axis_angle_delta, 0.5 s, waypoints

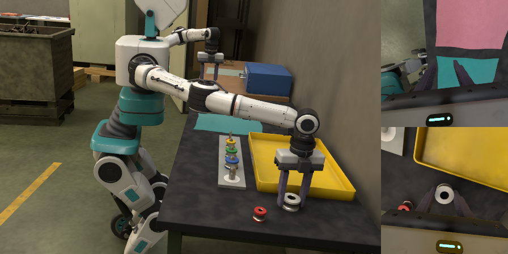R 521 -607 17, 0 0 -100, 100 0 0, 53. L 360 241 152, 0 0 -100, 100 0 0, 55. Base. Camera 122 -1426 567, 9 93 -36, 100 -7 7

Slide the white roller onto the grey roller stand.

right position: -1.6 1.4 7.8; rotation: -0.77 0.61 0.17 0.1; gripper: 4.3
left position: 0.0 0.0 0.0
base: 0.0 0.0 0.0
